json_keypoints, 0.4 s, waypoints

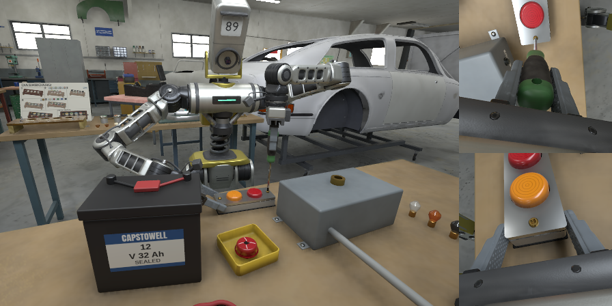R 416 -92 27, -4 84 -54, 100 5 0, 71. L 405 80 203, 1 -1 -100, -95 32 -1, 33. Base. Camera 1065 -220 426, -91 23 -34, 23 97 2
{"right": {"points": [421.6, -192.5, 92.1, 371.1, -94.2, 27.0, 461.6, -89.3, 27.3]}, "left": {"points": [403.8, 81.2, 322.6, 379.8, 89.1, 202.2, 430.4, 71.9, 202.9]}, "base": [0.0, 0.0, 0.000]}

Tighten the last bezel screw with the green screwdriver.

{"right": {"points": [422.0, -192.4, 92.2, 376.5, -94.2, 26.9, 455.7, -89.3, 27.3]}, "left": {"points": [408.4, 82.6, 319.5, 404.8, 91.3, 199.4, 411.3, 71.1, 199.6]}}
